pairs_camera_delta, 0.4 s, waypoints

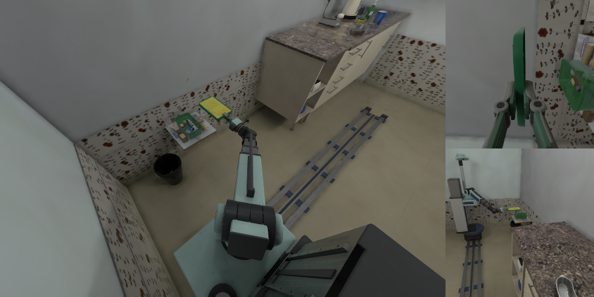R 15 -220 1070, -65 -64 41, -3 56 83, 9. Base. Camera 976, 0 -61 -80

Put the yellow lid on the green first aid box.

position x=-151 y=+70 z=+51 rotation rx=+0.1 ry=+0.7 rz=+0.3 grip=-9 | base forward=+0 left=+0 turn_left=+0.0
